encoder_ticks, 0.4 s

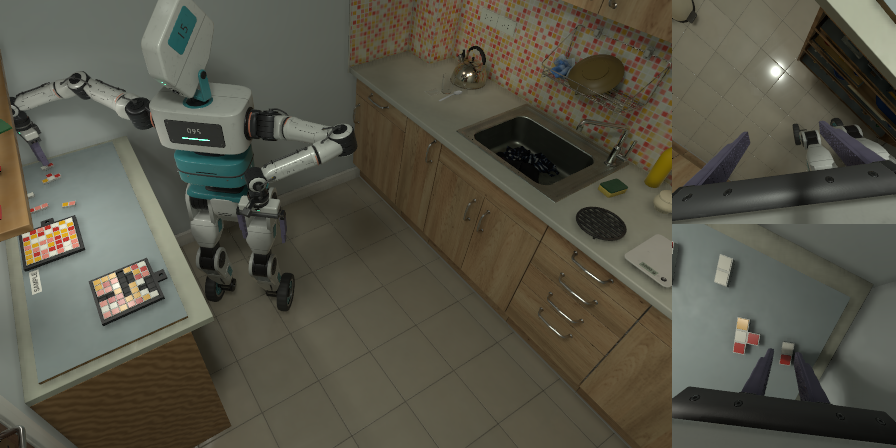R joints 76 116 -104 50 113 -75 -36, 19 -807 60, 1 0 -100, -56 -83 -1, 38. L joints 119 66 -123 131 95 -78 61, 340 269 106, 0 0 -100, 0 -100 0, 128. Torso joints 393. Base. Camera 1350 669 1256, -69 -10 -72, -15 99 1
2913,3367,870,2613,3331,1198,1637,38,3401,2795,645,3533,3125,1166,2741,128,393,0,0,2048

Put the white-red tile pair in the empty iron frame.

2931,3356,840,2591,3336,1209,1623,38,3401,2794,645,3533,3125,1166,2742,128,393,0,0,2048
